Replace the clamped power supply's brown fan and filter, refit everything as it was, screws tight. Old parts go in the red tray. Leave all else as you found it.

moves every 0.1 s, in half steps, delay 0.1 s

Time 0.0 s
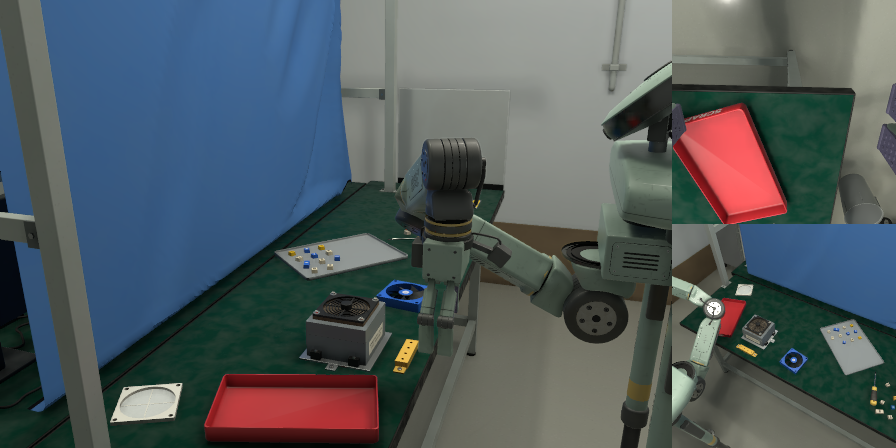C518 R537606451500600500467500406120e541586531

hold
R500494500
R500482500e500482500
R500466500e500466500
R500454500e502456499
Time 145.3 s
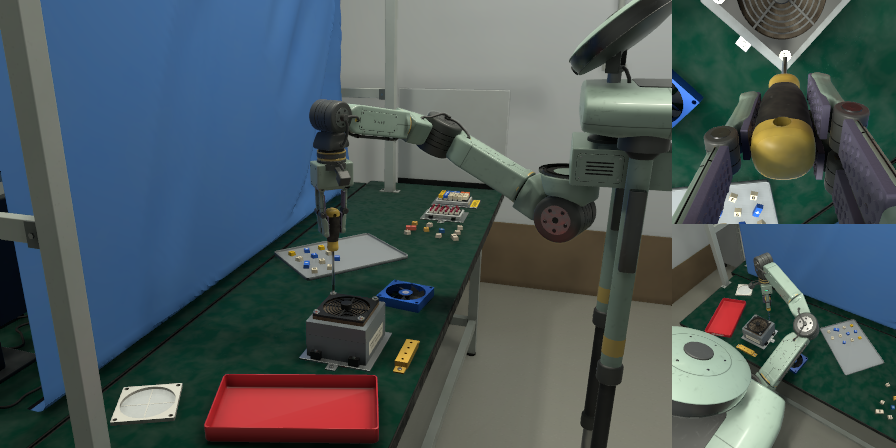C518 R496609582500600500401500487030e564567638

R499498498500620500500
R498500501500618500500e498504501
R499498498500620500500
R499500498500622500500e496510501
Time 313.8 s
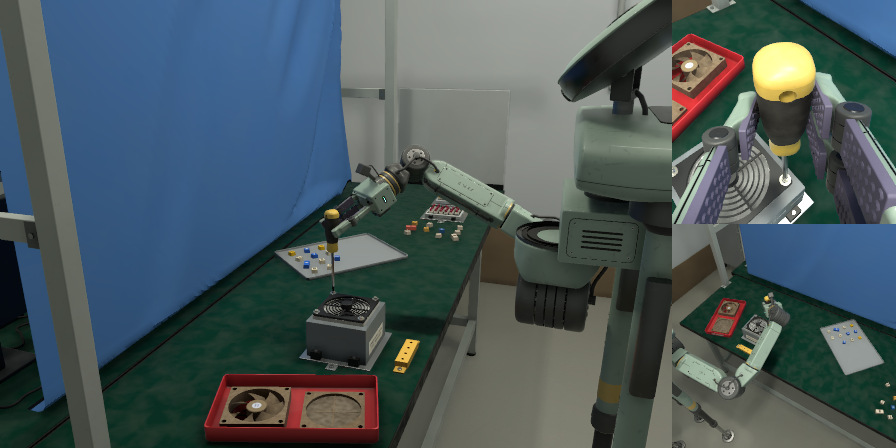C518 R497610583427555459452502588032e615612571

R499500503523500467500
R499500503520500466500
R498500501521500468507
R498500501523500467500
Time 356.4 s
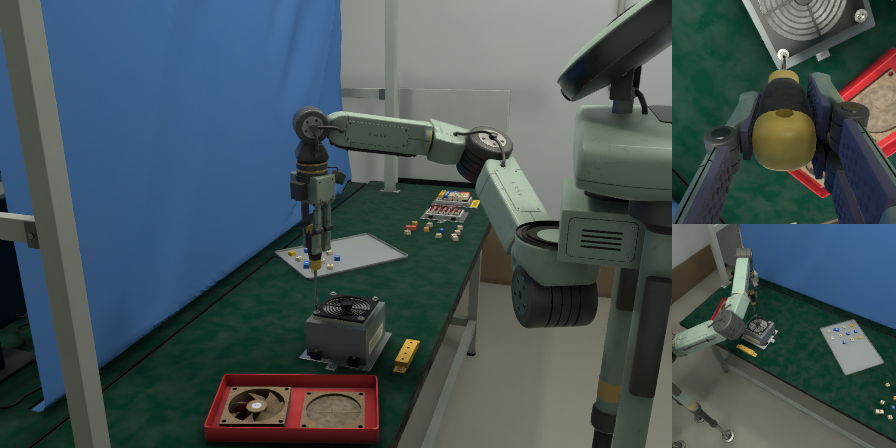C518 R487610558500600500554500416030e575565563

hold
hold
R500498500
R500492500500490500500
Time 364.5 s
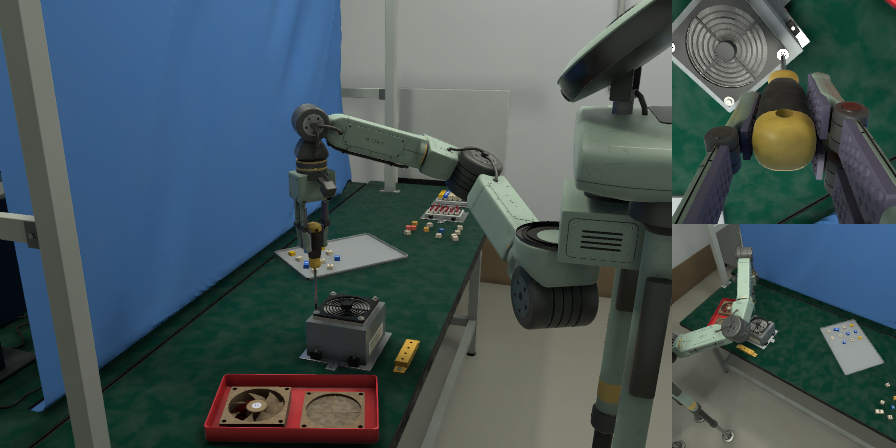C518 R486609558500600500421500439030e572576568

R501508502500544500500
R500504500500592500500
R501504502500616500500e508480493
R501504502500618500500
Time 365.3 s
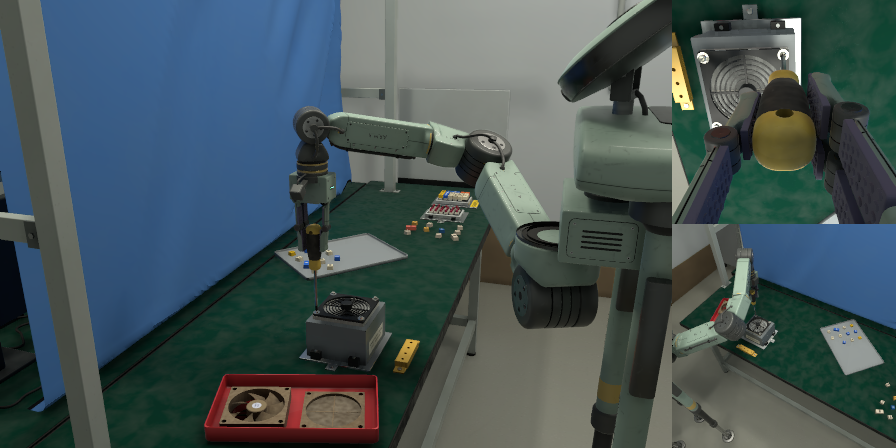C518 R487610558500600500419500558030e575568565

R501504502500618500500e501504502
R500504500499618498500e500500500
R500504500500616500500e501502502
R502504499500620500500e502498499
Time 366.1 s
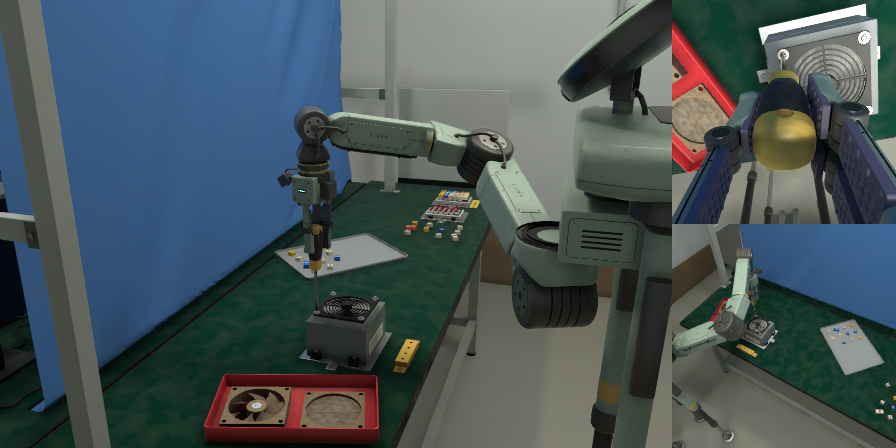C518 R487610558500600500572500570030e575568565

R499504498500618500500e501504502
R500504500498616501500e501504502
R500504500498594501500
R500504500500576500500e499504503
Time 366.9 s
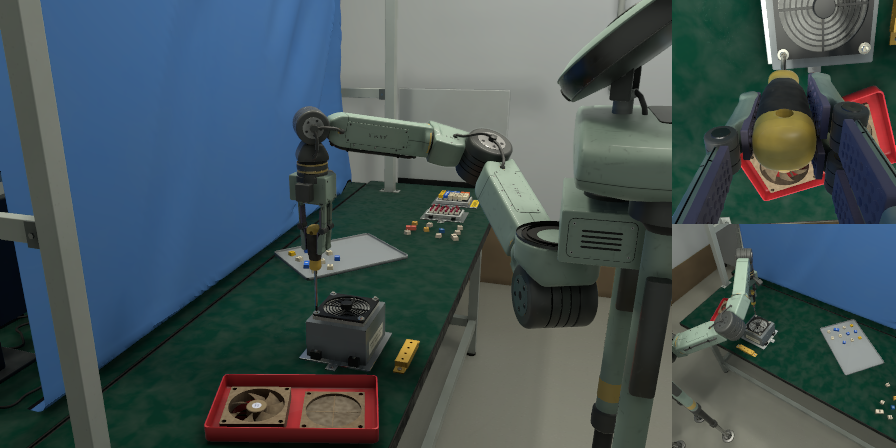C518 R487610558500600500584500446030e575567564

R498504501500564500500e503492495
R498504501500560500500e496514508
R500504500500538500500
hold
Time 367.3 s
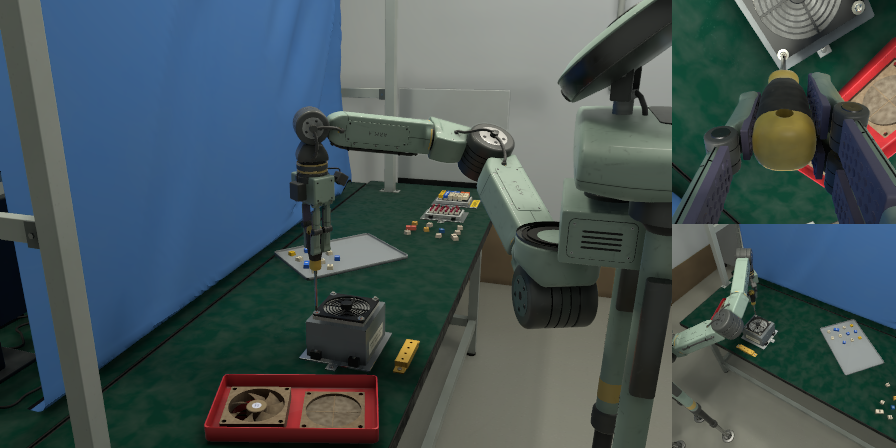C518 R487610557500600500552500415030e575567564

hold
hold
R500498500
R500492500500492500500
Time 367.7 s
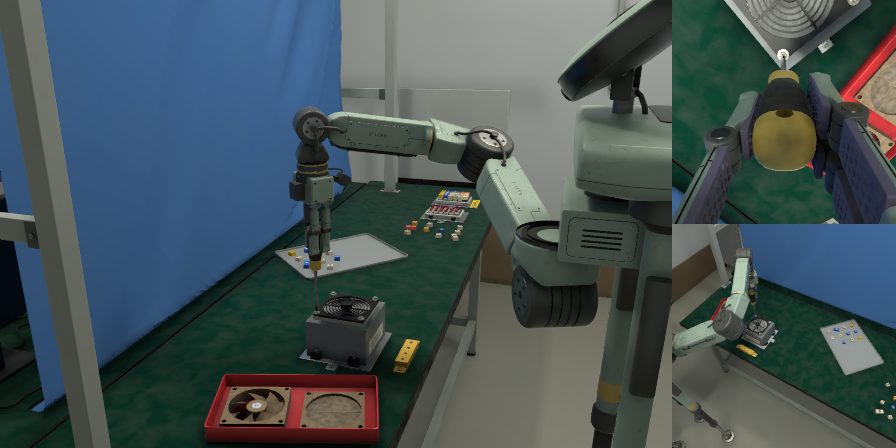C518 R487610558500600500550500414030e575567564

R500490500500454500500
R500494500500412500500
R501500502500392500500e489538516
R500500500500390500500
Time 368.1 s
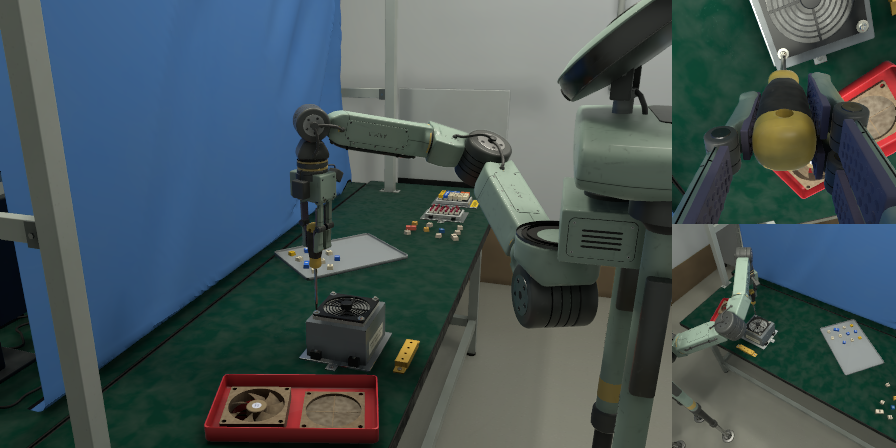C518 R487609558500600500588500452030e574571566

R500500500500390500500
R500500500502390499500
R501500502500388500500e499508503
R501500502500390500500
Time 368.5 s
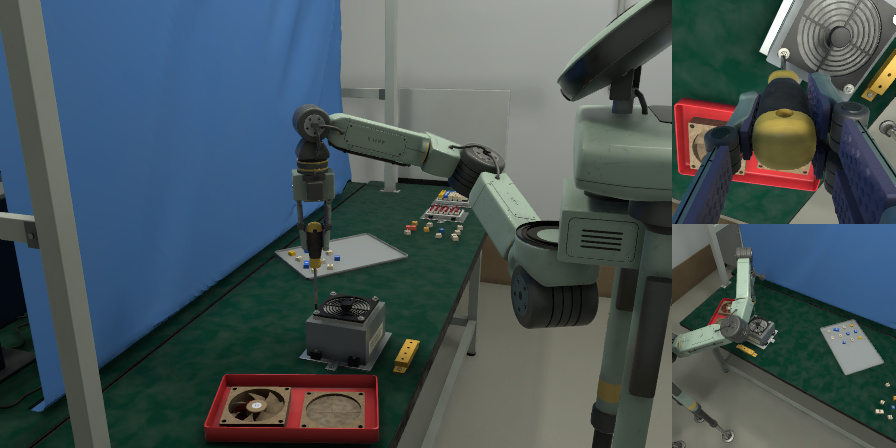C518 R487609558500600500594500533030e572576568

R501498502500390500500e496506501
R500500500500388500500e504496499
R500500500500388500500
R500498500500388500500e501494497
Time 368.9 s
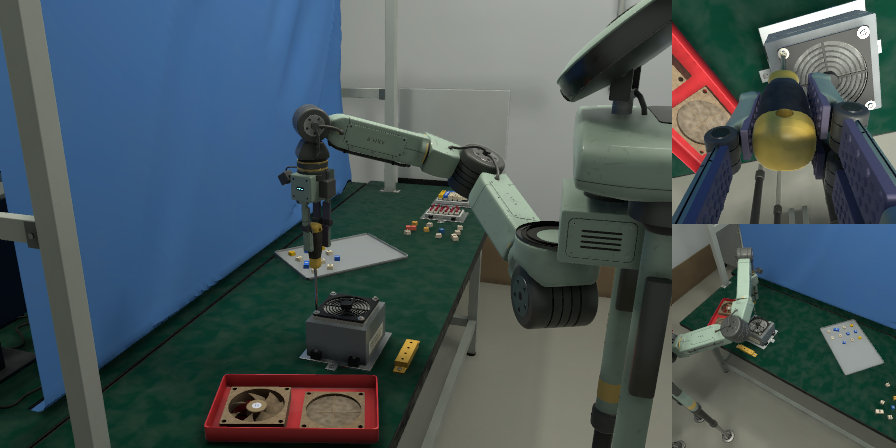C518 R487609558500600500541500591030e572577568

R498500501500388500500
R500498500500390500500e498504501
R500500500500390500500e502496499
R500500500500394500500
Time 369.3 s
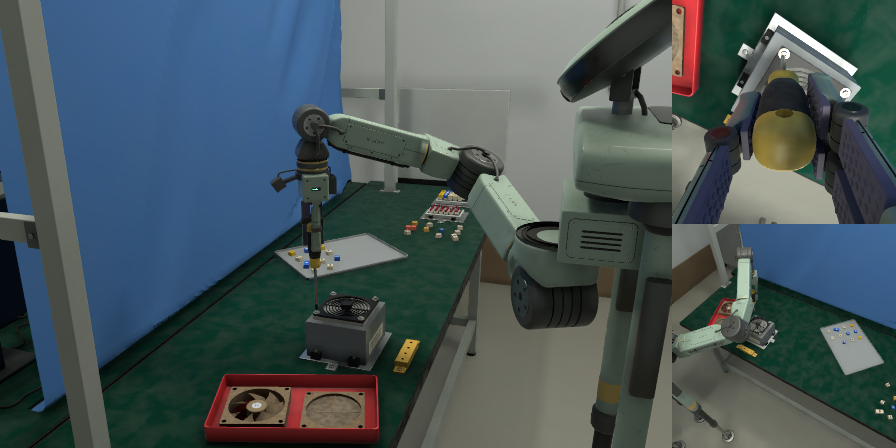C518 R487609558500600500460500592030e572577568

R500506500500434500500
R498512501500484500500
R500508500500544500500
R502504499500588500500
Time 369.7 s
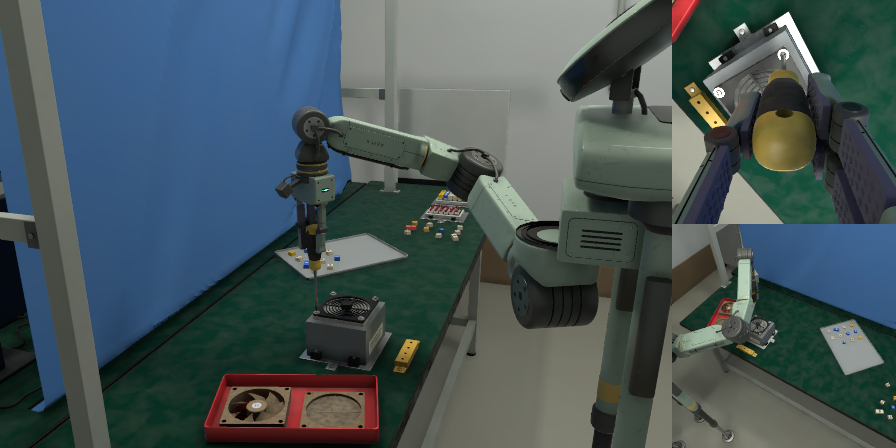C518 R487610558500600500447500585030e572577568

R502504499500594500500
R500504500500580500500
R500504500499574498500
R500504500499572498500e503492497
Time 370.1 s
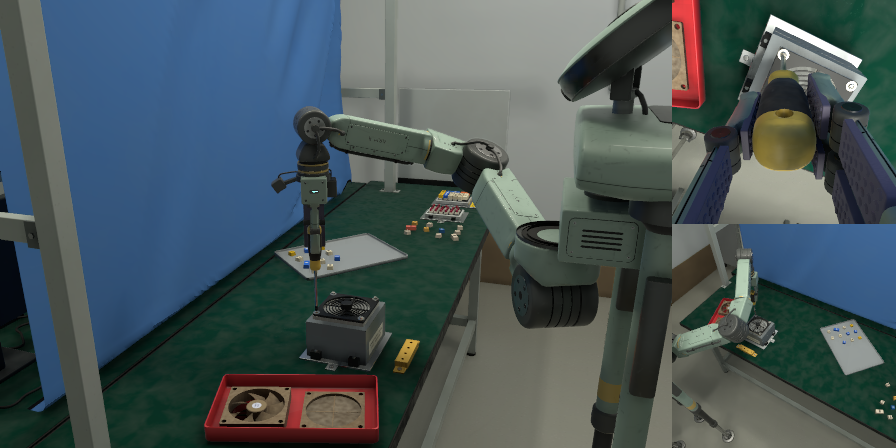C518 R487610558500600500507500600030e574573567

R500504500500570500500
R500504500500570500500
R500504500500572500500
R500504500500572500500
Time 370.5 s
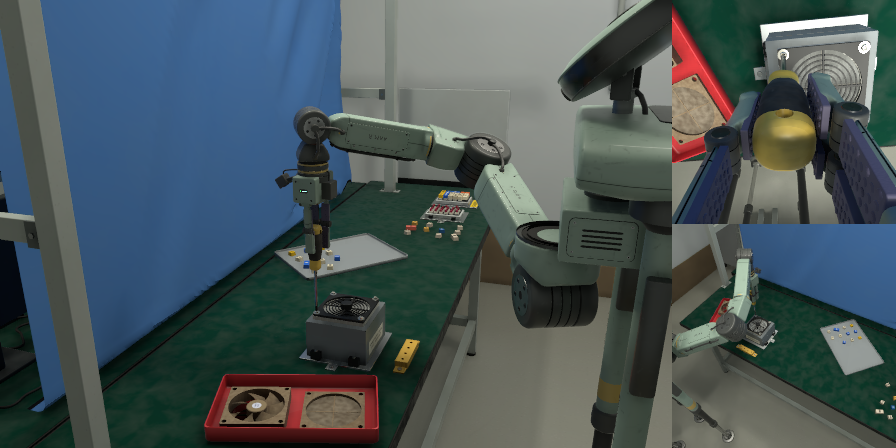C518 R487610558500600500556500583030e575570566

R499504498500572500500
R499504498500570500500e499506503
R500504500500570500500
R500504500498568501500
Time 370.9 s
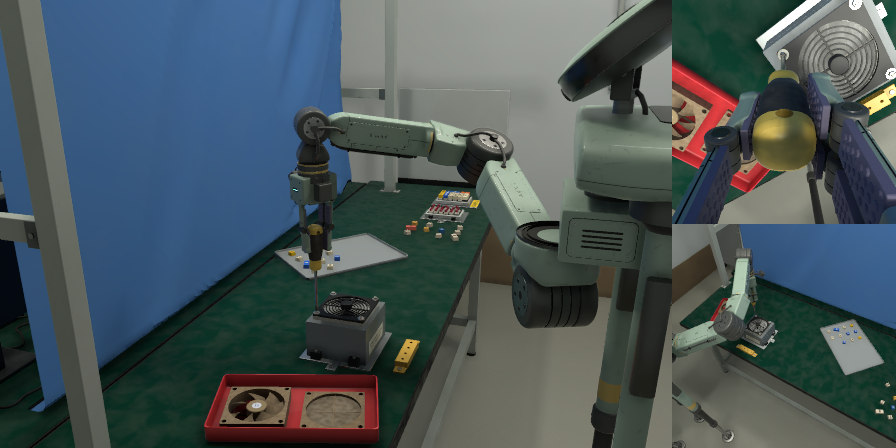C518 R487610558500600501589500545030e575568565

R500500500500480500500
hold
hold
hold
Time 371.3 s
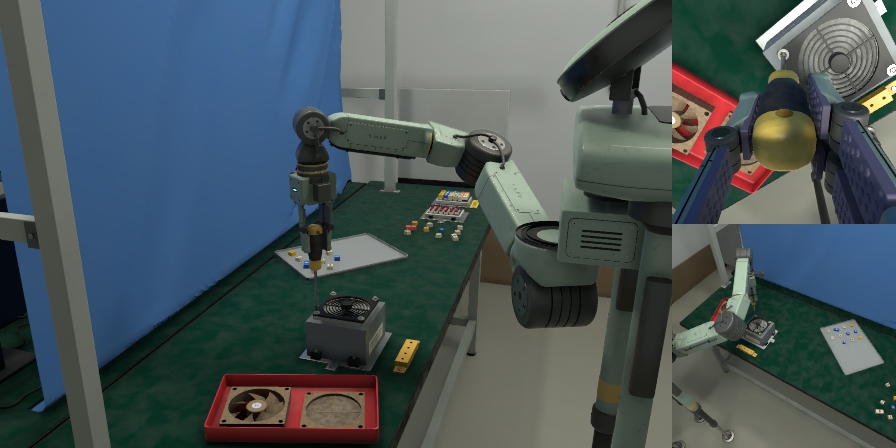C518 R487610558500600500585500553030e575569565

hold
R500502500500530500500
R500504500500560500500e504496499
R501504502500572500500e501506504
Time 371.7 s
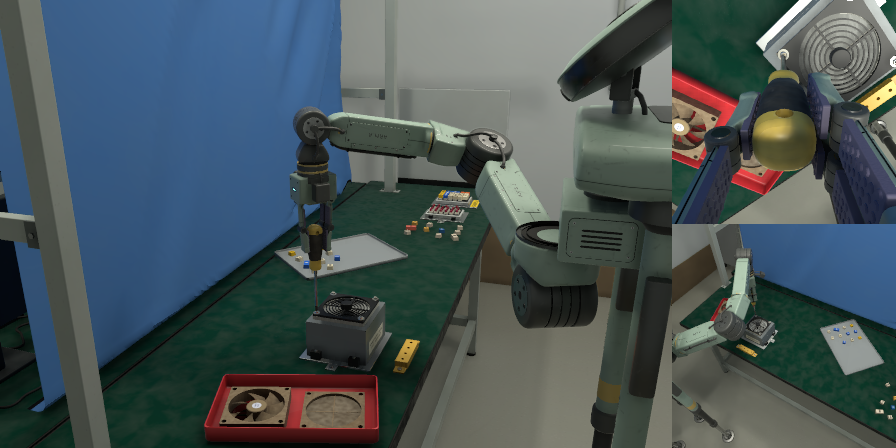C518 R487610558500600501594500533030e575568565

R501504502498570501500
R500504500500568500500e503494497
R500504500500562500500e497510503
R498504501500554500500
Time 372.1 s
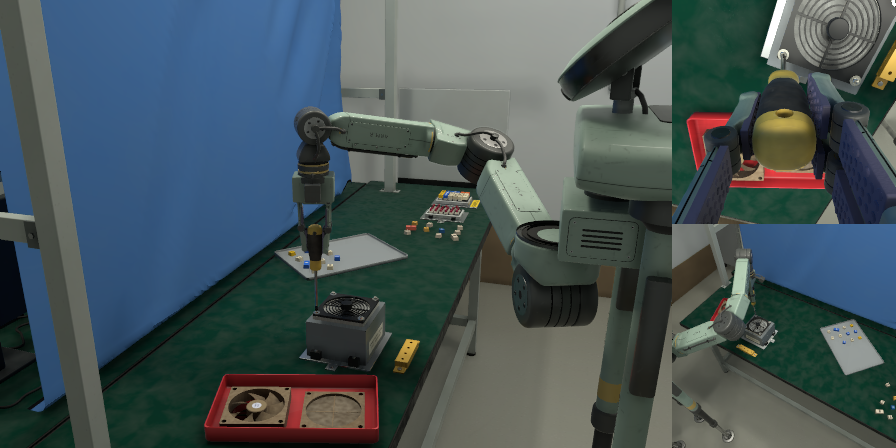C518 R487610557499600501599501486030e575568565

R499504503499542498500
R500504500500526500500
R501504502500512500500
R501504502
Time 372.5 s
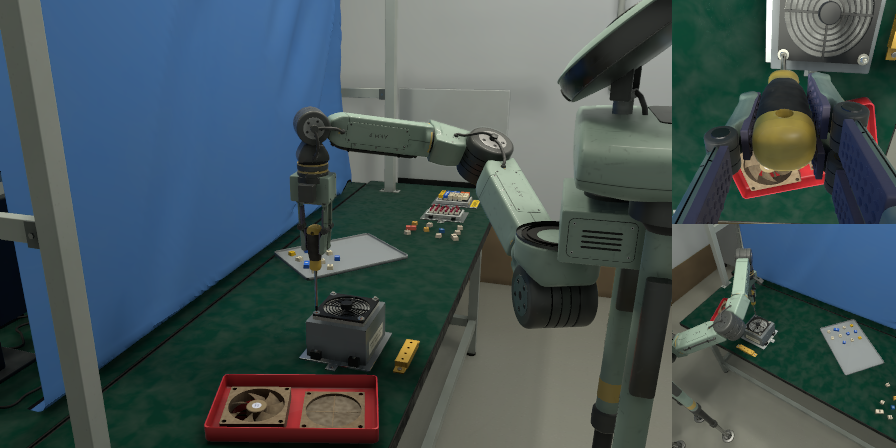C518 R487610557500600501595501469030e575568565

hold
hold
R500502500500496500500
R500500500500490500500
R500494500
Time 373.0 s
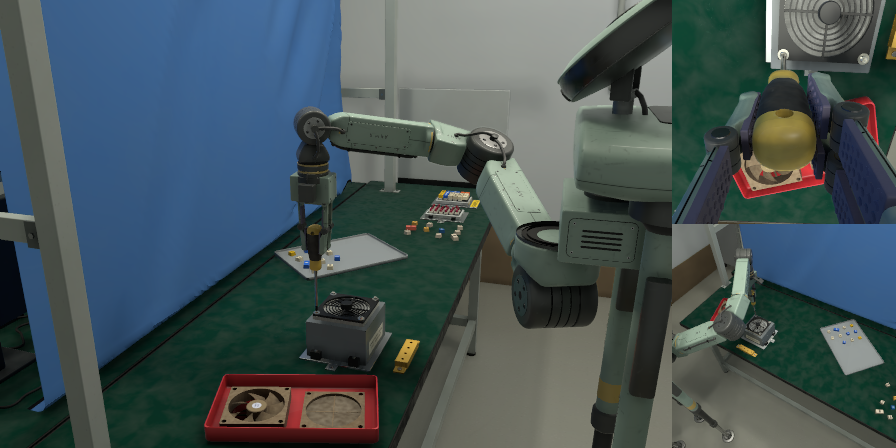C518 R487610558500600500595501470030e575568565

R500488500500494500500
R504482499500482500500
R508482497500464500500
R513488496500434500500e499520511
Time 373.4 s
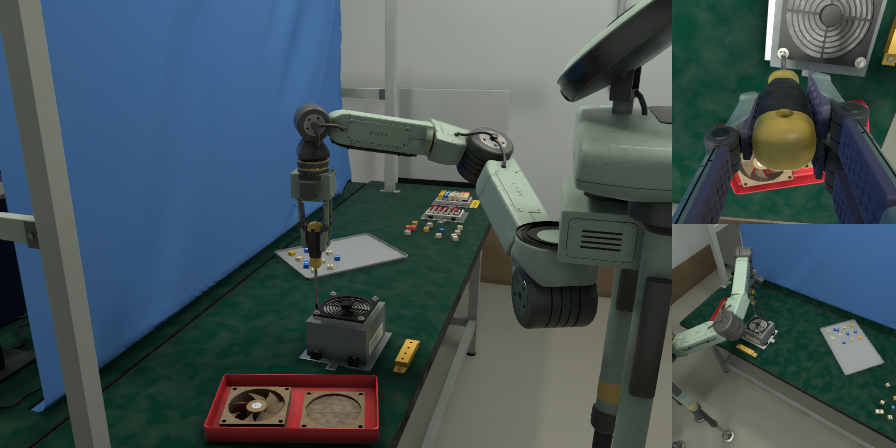C518 R487607557500600500598500481030e575568565

R517496494500406500500e501534516
R517500494500394500500
R517500494500390500500
R518500492499390498500e509516508
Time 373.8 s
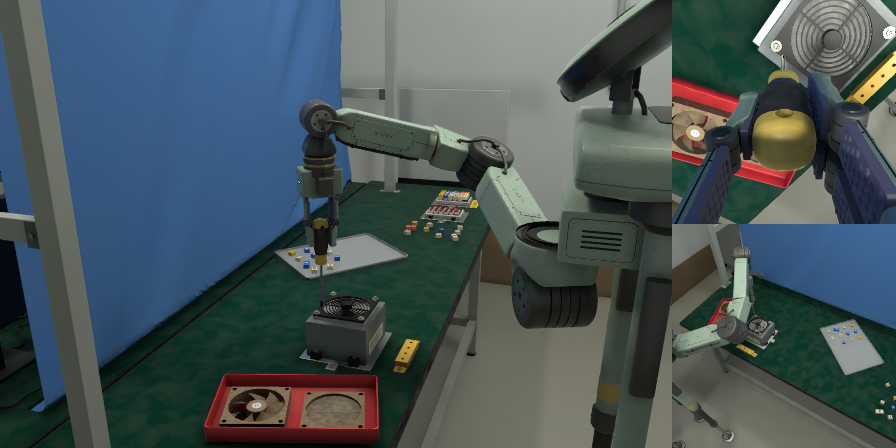C518 R491606556499600500588501548030e576575568

R518500492502390499500e512504504
R518498492500390500500e517496501
R519500494500390500500e515500501
R517500494500390500500e517498501
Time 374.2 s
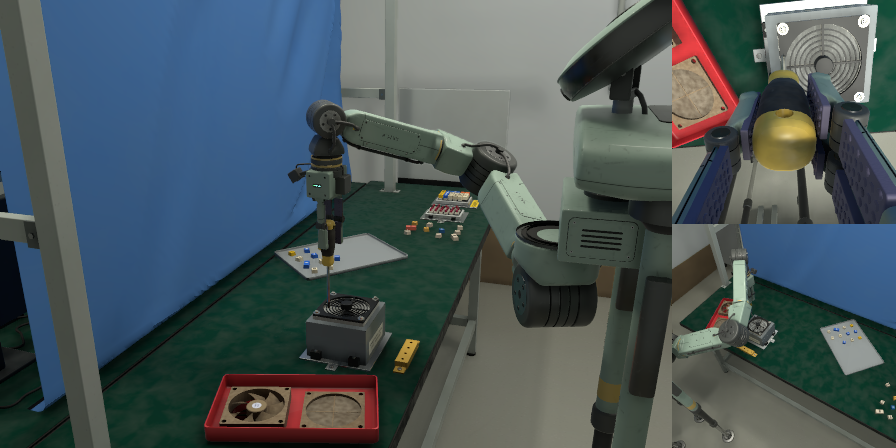C518 R495606555499600500525500597030e580576569

R516500492500390500500e513500502
R518498492499390498500e515496499
R519500494499390498500e515502501
R517500494500390500500e518494498
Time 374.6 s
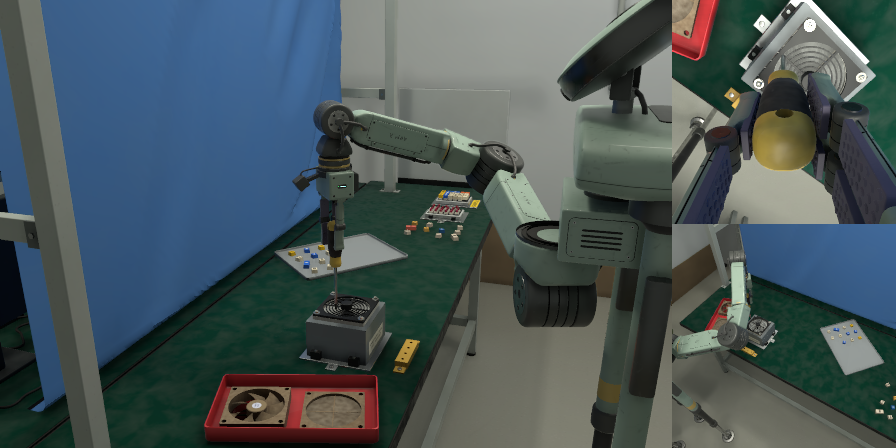C518 R499606553500600500447500585030e583575569

R517500494500390500500e516506503
R519498494500390500500e517500501
R516500492499390498500e515498499
R518500492499388498500e516496499
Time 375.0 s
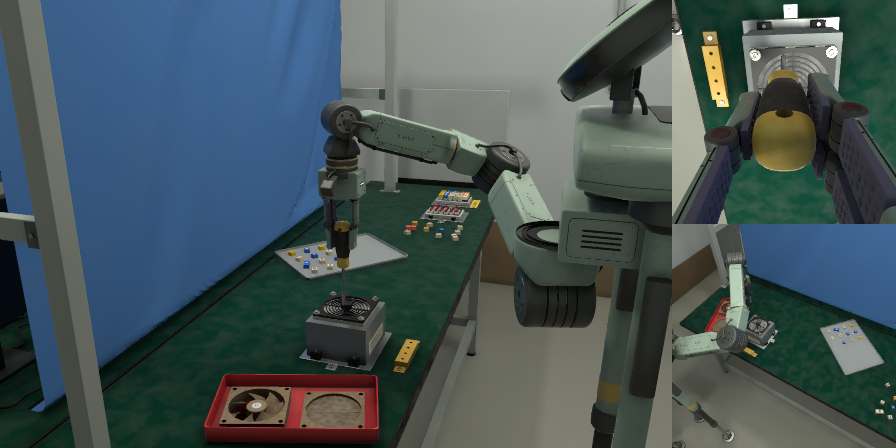C518 R503606552500600500402500520030e586575569

R519500494500388500500e518496498
R517498494500392500500e517500501
R516498492500392500500e516496499
R518500492500390500500e516500499
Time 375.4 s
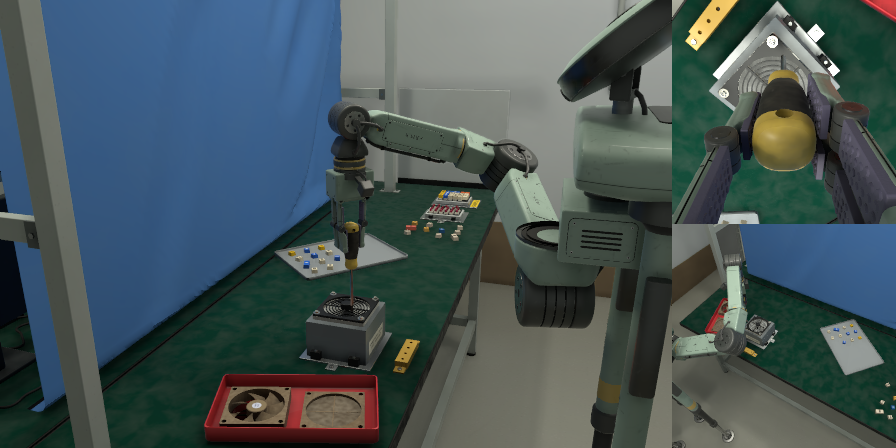C518 R506606550500600500419500441030e590575569

R519500494500394500500e516500499
R515504495499406498500e508514506
R511508496499420498500e501526510
R506508498500454500500
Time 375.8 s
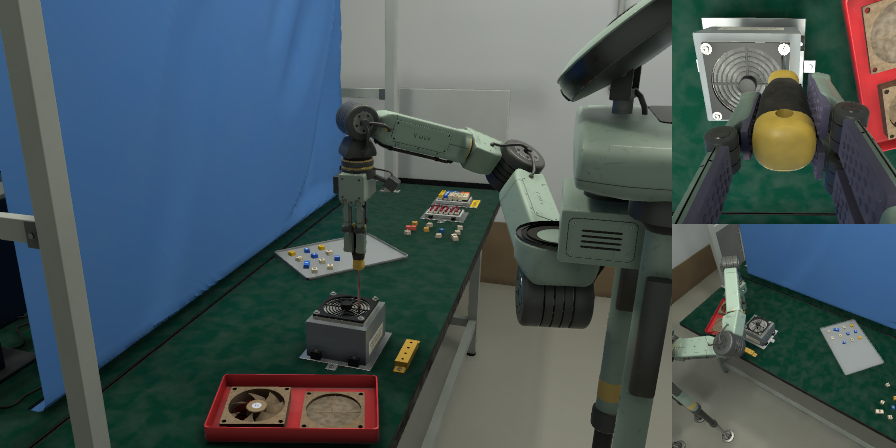C518 R510607549500600500480500402030e592578570

R502502499500484500500
hold
hold
R499504498
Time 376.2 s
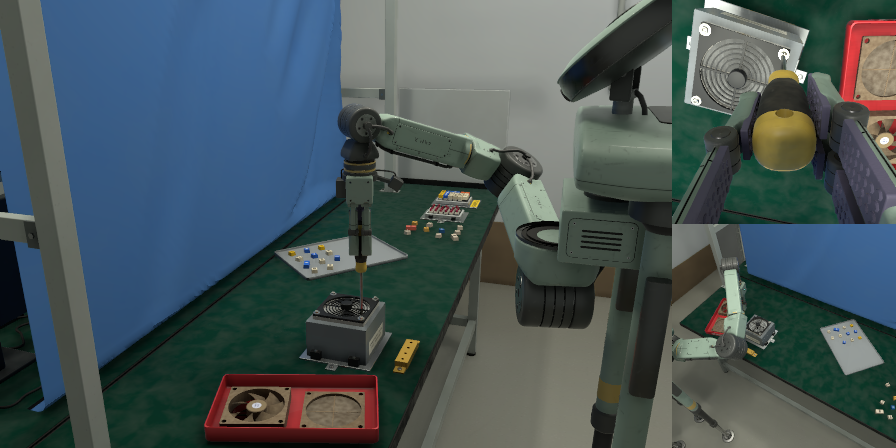C518 R510608549500600500493500400030e592579570

R499508498
R499510498
R500508500500508500500
R500506500500548500500
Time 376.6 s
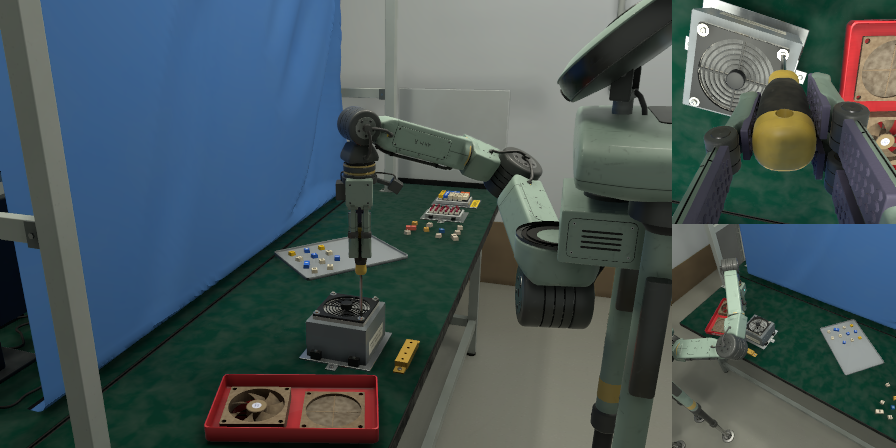C518 R510609548500600501493501400030e592579570

R499506503498592501500
R499506503498612501500e522450478
R500506500500614500500e516464484
R500504500500618500500e509480491
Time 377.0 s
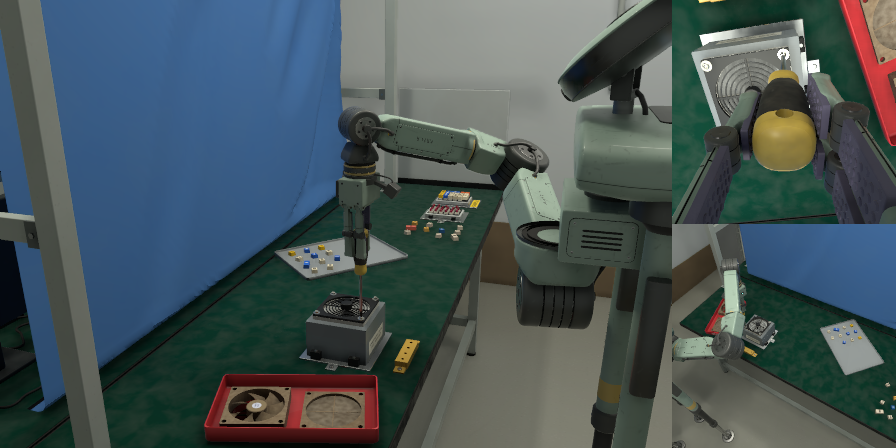C518 R510609549500600500433500425030e596571567

R500504500500614500500e501496497
R501504502498616501500e501504502
R501504502498616501500e502500499
R500504500498616501500e502502499
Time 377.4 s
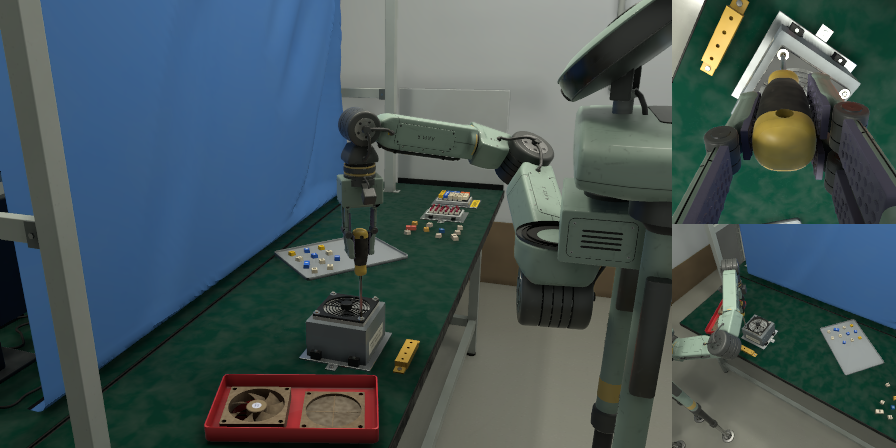C518 R510609549500600500400500502030e596570567

R500504500500616500500e502500499
R500504500498616501500e503502501
R500504500498618501500e501508504
R502504499498614501500e499510504
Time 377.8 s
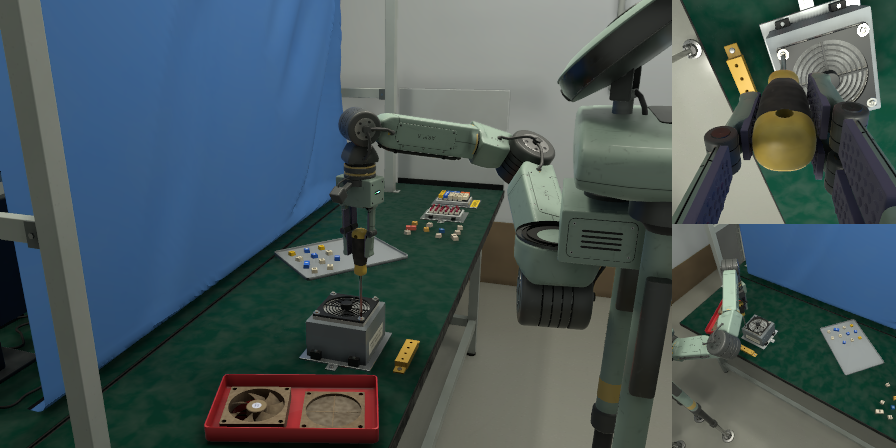C518 R511609549500600500436500577030e596570566

R500504500498614501500e503502501
R500504500498616501500e503502501
R499504498498616501500e502502499
R499504498500616500500e500502500
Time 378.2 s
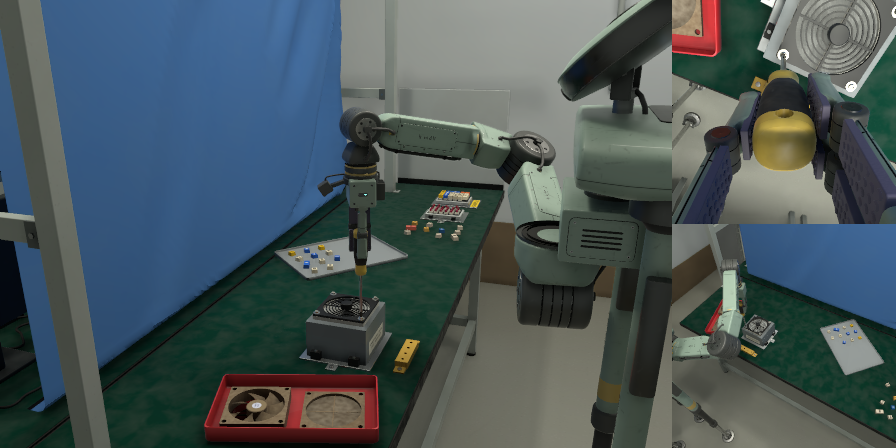C518 R511609549500600500515500599030e597570566

R499504498498618501500e499508504
R500504500498618501500e503500501
R499504498498616501500e502498499
R499504498500616500500e499508503
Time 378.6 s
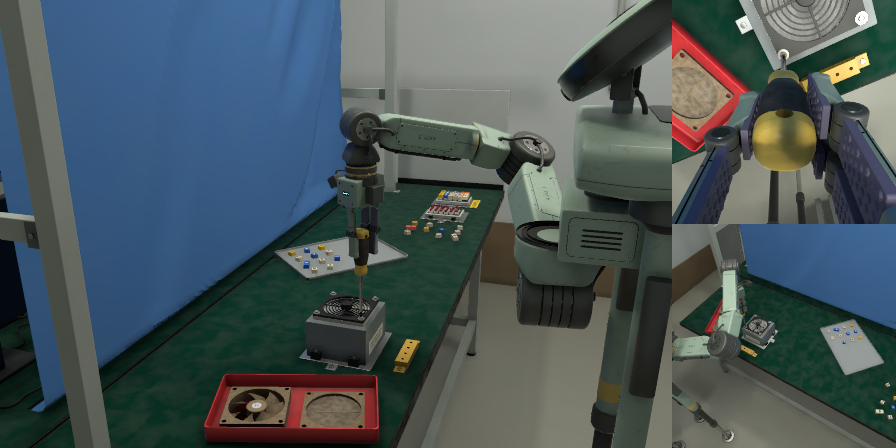C518 R511609549500600500585500553030e597570566

R499504498500614500500e499506503
R498504501498618501500e501502502
R498504501498616501500e497508505
R497504499500616500500e500500500
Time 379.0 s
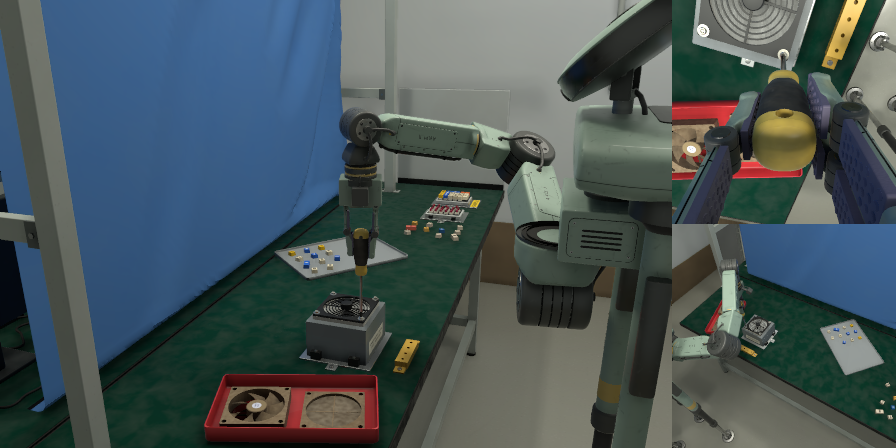C518 R511609549500600500595500470030e596571567

R497504499500608500500e500500500
R500504500498570501500
R501504502498524501500
R500504500
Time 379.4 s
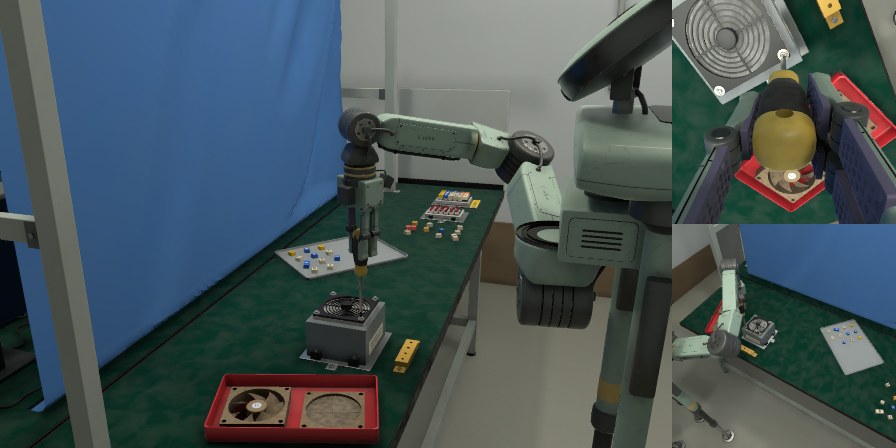C518 R511609548500600501561500421030e596570566

hold
hold
R500498500e497506503
R498492501498492501500
